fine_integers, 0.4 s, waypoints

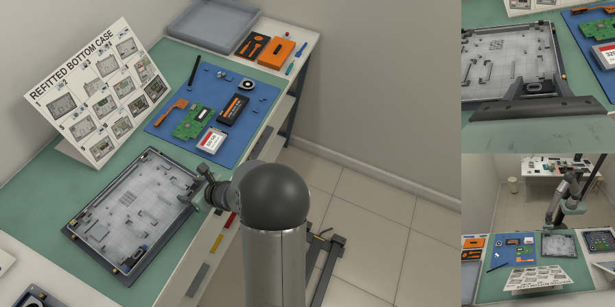R 460 -380 35, 77 -10 -63, -13 -99 0, 63. Base. Camera 136 -14 891, 26 -51 -82, -88 -47 1
46041,-37998,3483,27785,-1736,13245,6285,0,0,0

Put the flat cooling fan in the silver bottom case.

46249,-37323,5483,27901,-1640,13173,6985,0,-18,-1
